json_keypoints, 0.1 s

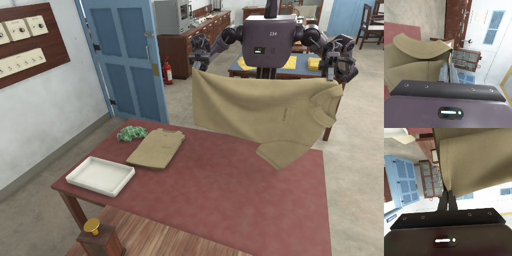R 507 -302 531, 94 7 -32, -6 100 2, 2. L 508 311 531, 95 0 -33, 33 0 95, 3. Base. Camera 1562 144 932, -76 -35 -55, -38 92 -7
{"right": {"points": [393.4, -309.8, 570.0, 507.4, -313.0, 531.2, 506.0, -290.5, 531.7]}, "left": {"points": [394.4, 311.8, 569.9, 511.7, 311.4, 541.7, 504.0, 311.4, 519.6]}, "base": [0.0, 0.0, 0.000]}

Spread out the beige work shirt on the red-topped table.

{"right": {"points": [389.0, -309.6, 588.8, 504.8, -311.7, 555.8, 503.5, -291.3, 556.2]}, "left": {"points": [389.9, 311.8, 589.0, 508.2, 311.4, 566.1, 502.2, 311.5, 545.3]}}
